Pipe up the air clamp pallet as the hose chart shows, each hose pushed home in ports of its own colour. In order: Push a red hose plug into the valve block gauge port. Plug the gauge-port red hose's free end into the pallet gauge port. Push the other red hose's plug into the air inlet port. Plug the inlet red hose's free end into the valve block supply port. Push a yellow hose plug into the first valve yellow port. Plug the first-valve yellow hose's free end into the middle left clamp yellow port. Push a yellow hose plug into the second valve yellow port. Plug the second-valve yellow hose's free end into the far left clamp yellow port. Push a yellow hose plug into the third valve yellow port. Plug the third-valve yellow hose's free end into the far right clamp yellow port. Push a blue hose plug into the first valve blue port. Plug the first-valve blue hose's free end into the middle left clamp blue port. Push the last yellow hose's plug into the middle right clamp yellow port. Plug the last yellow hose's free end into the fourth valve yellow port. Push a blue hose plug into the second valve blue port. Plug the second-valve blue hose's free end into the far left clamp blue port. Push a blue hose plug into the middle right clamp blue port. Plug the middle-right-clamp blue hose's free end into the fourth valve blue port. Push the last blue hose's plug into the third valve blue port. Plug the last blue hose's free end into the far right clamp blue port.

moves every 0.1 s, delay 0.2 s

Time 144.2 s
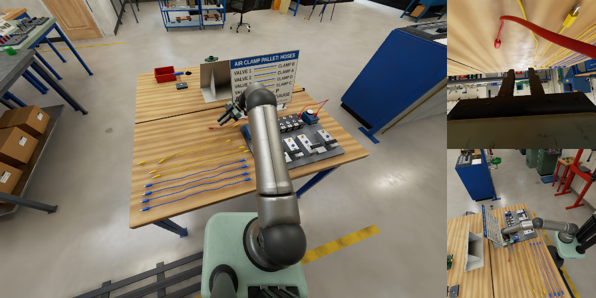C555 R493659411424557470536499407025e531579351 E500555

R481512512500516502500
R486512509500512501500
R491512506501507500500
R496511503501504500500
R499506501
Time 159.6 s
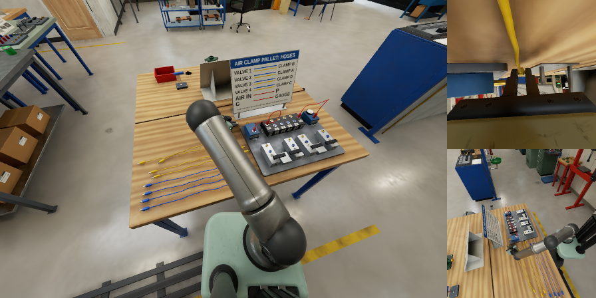C555 R523673424567556550440500580013e489575333 E500555

R508468496494516511500
R509467495494517512500
R508467496495518513500
R508467497495518514500
R508467497496518514500
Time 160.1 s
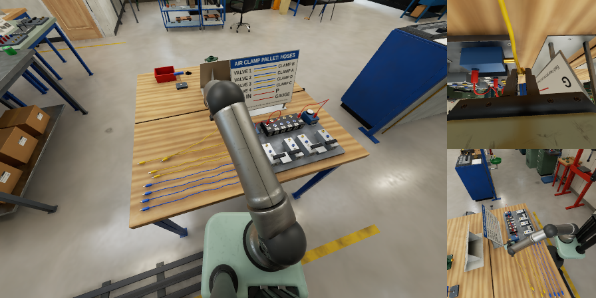C555 R526656422565572526463500593013e505562335 E500555

R508467496498518514500
R509468496499518515500
R512470497499518515500
R515473498500518514500
R518475498501518514500
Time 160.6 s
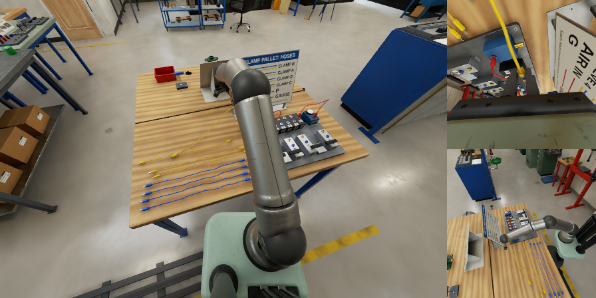C555 R531638420547588502497500600013e519556335 E500555

R522478498503518514500
R526482498504518514500
R528487498504517514500
R530490499505517513500
R531496500506518513500
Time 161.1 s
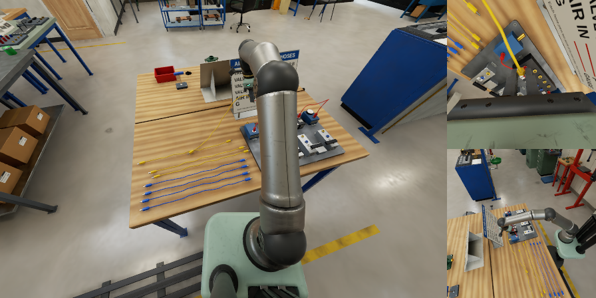C555 R542625419520598493531500595013e534551334 E500555

R531500500507518513500
R531505500508517512500
R530509501509518511500
R529514501510518510500
R527519501510517510500
